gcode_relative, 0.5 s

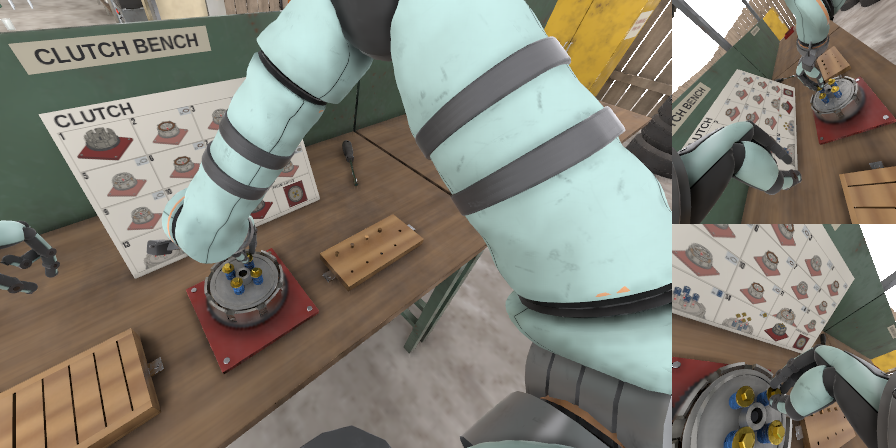R 478 -74 128, 0 0 -100, 84 -54 0, 7, tips 10 28 104, 20 45 105, 4 50 105. L 478 176 221, 0 -1 -100, -61 79 -1, 5, tips 13 -27 105, 13 -52 106, 6 -37 62. Base. Head -29 41. Camera 117 -40 550, 60 -37 -71, -48 -87 5

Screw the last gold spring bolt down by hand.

T1 G91 G1 X-0.4 Y-0.2 Z0.2 A-0.3 B0.1 C-3.0 S13.9
T1 M100 (thumb) -0.7 -2.7 0.0
T1 M100 (index) 0.1 3.8 0.2
T1 M100 (middle) -0.1 3.3 -0.3
T2 G91 G1 X-0.2 Y0.0 Z0.1 A0.0 B0.0 C0.0 S5.0
